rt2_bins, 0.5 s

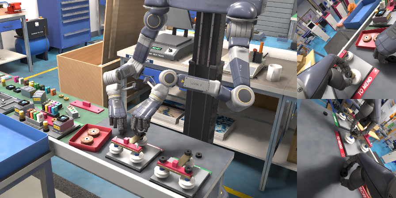R 450 -150 16, 0 0 -100, 66 75 0, 32, tips 15 23 124, 24 70 125, 6 70 125, -10 40 66, -22 39 60. L 513 0 93, 0 0 -100, -94 35 0, 22, tips 15 -26 125, 24 -63 126, 6 -63 125, -10 -41 66, -21 -40 59. Base. Camera 1419 593 746, -77 -48 -43, -54 84 3

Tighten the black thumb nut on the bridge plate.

0 128 128 128 128 128 128 170 128 128 128 128 128 128 128 128 128 128 128 128 128 128 128 128 128 128 128 128 128 247 129 110 123 127 138 125 128 133 125 128 128 126 128 128 126 128 128 128
